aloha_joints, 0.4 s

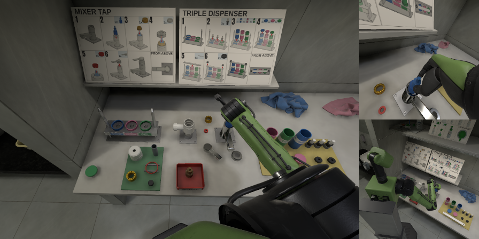R joints 0 37 102 -88 96, 454 -456 152, 26 2 -97, 7 -100 0, 9, tips 14 29 124, 16 61 125, 7 45 62, -11 43 55. Torso joints 880. Base. Head -25 53. Camera 117 -32 787, 55 -25 -80, -42 -91 0
[-0.003, 0.651, 1.788, -1.534, 1.673, 0.10, 0.014, 0.029, 0.124, 0.016, 0.061, 0.125, 0.007, 0.045, 0.062, -0.011, 0.043, 0.055, 0.880, 0.000, 0.000, 0.000, -0.436, 0.924]

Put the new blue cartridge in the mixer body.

[-0.039, 0.636, 1.725, -1.390, 1.620, 0.00, 0.016, 0.037, 0.122, 0.017, 0.054, 0.123, 0.007, 0.044, 0.063, -0.011, 0.043, 0.055, 0.880, 0.000, 0.000, 0.000, -0.435, 0.924]
